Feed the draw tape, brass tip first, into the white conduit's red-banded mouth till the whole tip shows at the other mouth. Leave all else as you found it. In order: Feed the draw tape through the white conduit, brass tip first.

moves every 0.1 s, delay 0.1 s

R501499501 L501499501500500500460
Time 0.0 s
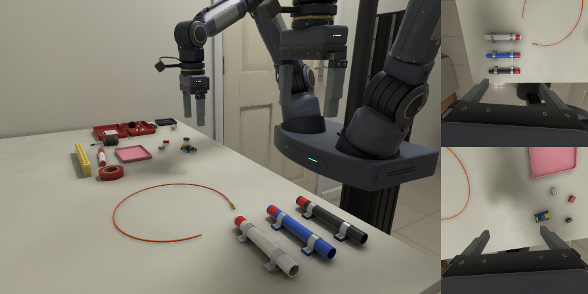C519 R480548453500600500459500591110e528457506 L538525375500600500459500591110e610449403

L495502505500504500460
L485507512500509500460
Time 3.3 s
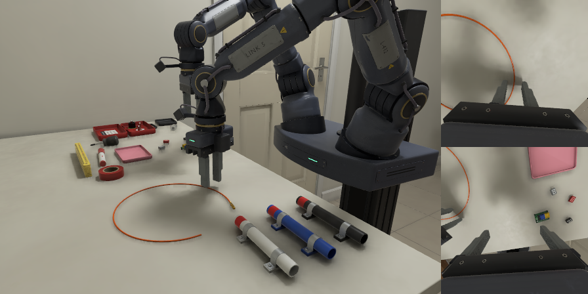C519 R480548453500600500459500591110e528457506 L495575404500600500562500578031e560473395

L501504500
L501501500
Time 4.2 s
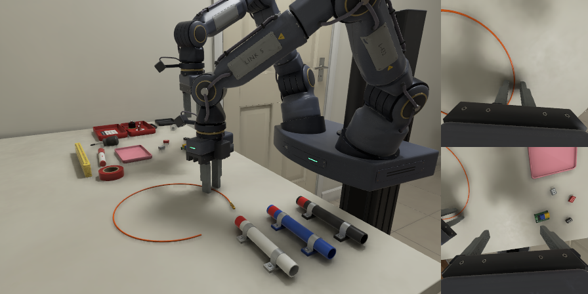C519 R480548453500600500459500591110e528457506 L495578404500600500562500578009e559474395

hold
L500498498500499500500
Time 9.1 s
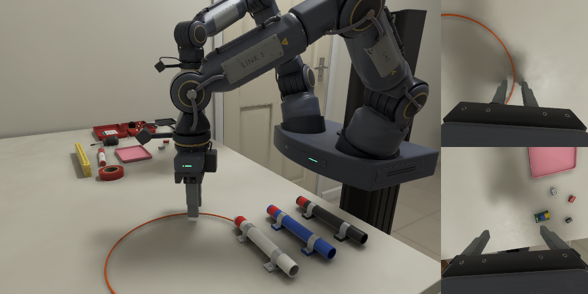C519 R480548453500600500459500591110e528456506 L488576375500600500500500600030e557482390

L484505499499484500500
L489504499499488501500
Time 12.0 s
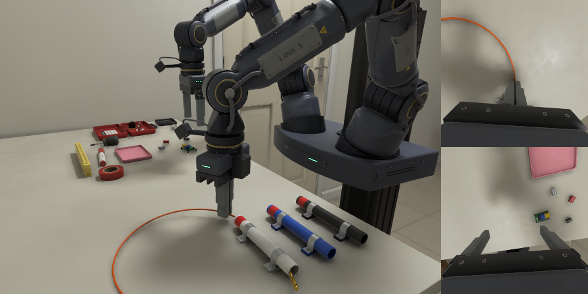C519 R480548453500600500459500591110e528456506 L504575370500600500554500584002e570475384

hold
L502499500500501500500
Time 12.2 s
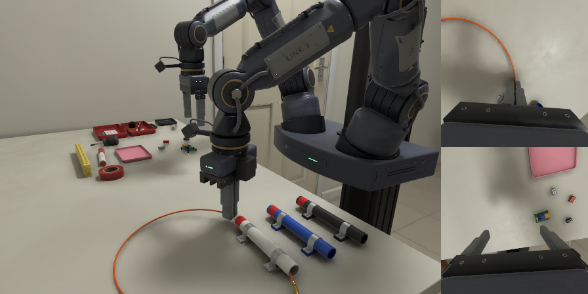C519 R480548453500600500459500591110e528456506 L506575369500600500560500580002e572475382

hold
hold
L500499501500500500535
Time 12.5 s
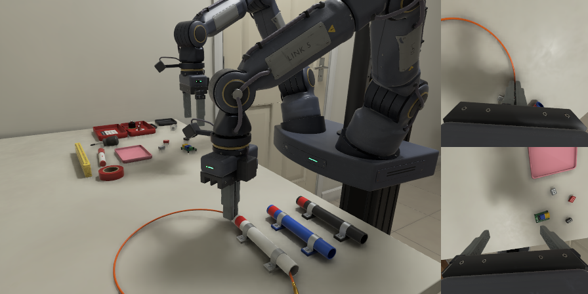C519 R480548453500600500459500591110e528456506 L506575369500600500560500580002e572475382

hold
hold
hold
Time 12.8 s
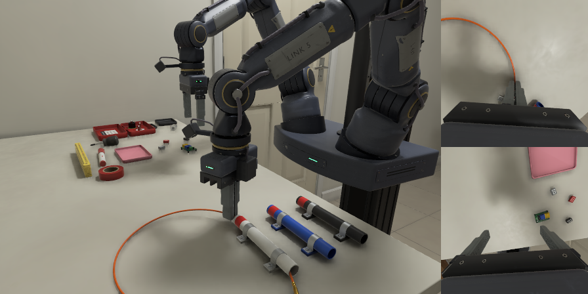C519 R480548453500600500459500591110e528456506 L506575369500600500560500580004e572475382

hold
hold
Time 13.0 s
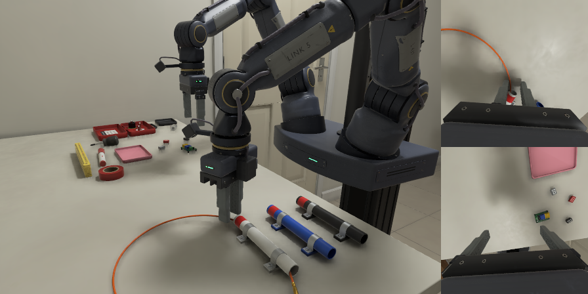C519 R480548453500600500459500591110e528456506 L506575369500600500560500580032e572475382

L500493501500498500500
L500481502500495500500
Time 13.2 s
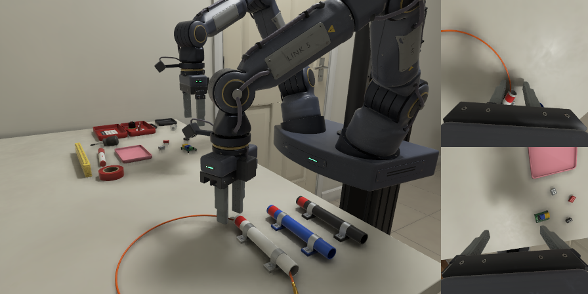C519 R480548453500600500459500591110e528456506 L506575369500600500560500580037e572475382

L500473503500491500500
L500471503500486500500
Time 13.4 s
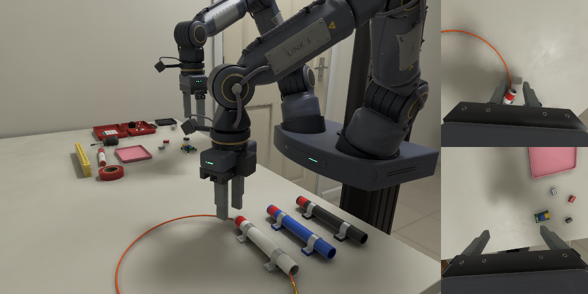C519 R480548453500600500459500591110e528456506 L506570369500600500556500583037e573472384

L500471503500483500500
L499471502500483500500
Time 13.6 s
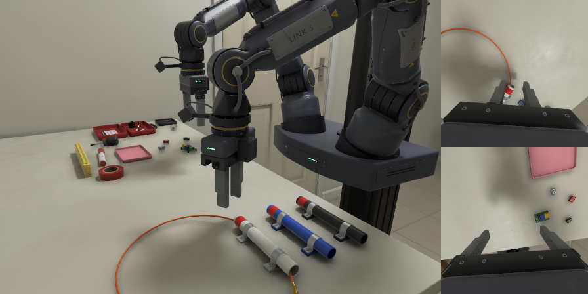C519 R480548453500600500459500591110e528456506 L506565370500600500549500587037e574471385

L500472502500483500500
L500472501500483500500
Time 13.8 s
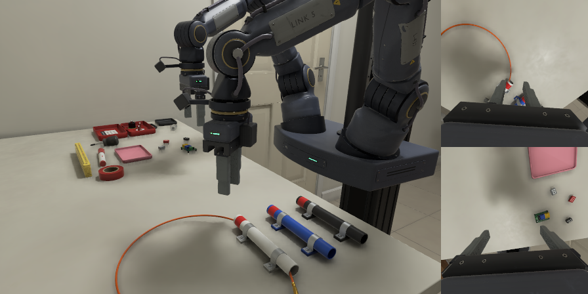C519 R480548453500600500459500591110e528456506 L505558370500600500534500594037e576467388

L501472501500483500500
L501472502500483500500
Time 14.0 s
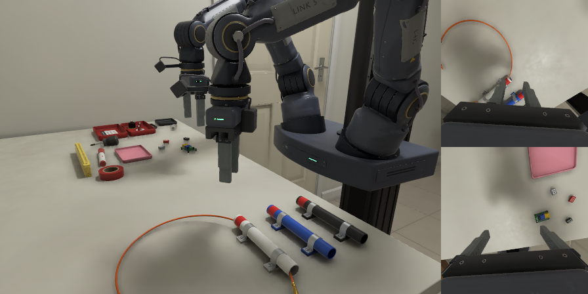C519 R480548453500600500459500591110e528456506 L505552370500600500521500598037e577465390

L501479501500487500500
L500489501
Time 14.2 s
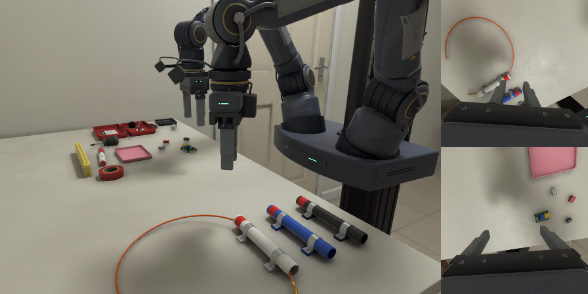C519 R480548453500600500459500591110e528456506 L505546370499600500509500600037e578463391

hold
hold
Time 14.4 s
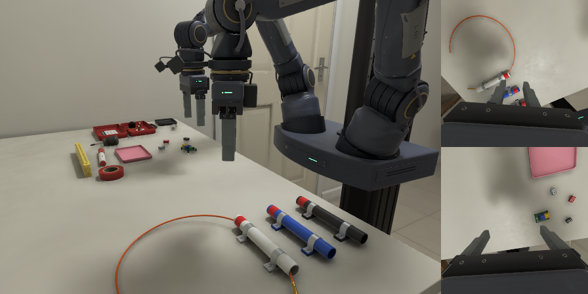C519 R480548453500600500459500591110e528456506 L505545370499600500506500600037e578463391

hold
hold
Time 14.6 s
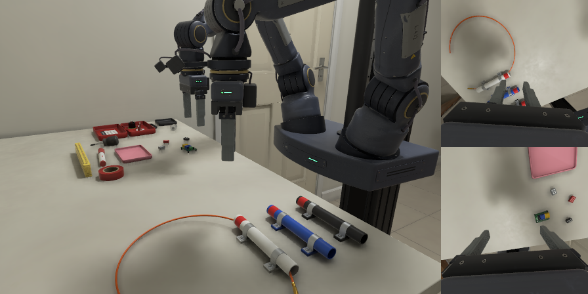C519 R480548453500600500459500591110e528456506 L505545370500600500507500600037e578463391

hold
hold
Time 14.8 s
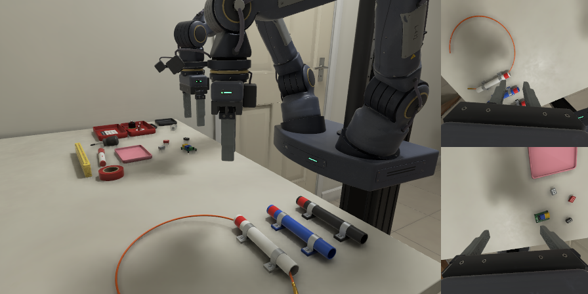C519 R480548453500600500459500591110e528456506 L505545370500600500507500600037e578463391

hold
hold
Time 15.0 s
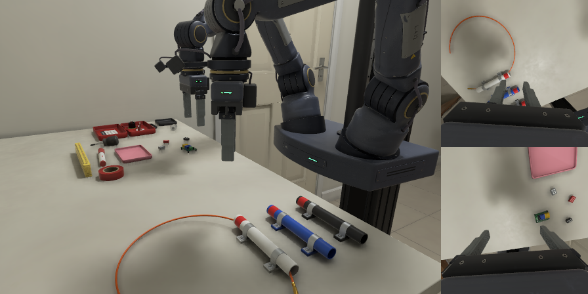C519 R480548453500600500459500591110e528456506 L505545370500600500507500600037e578463391

hold
hold
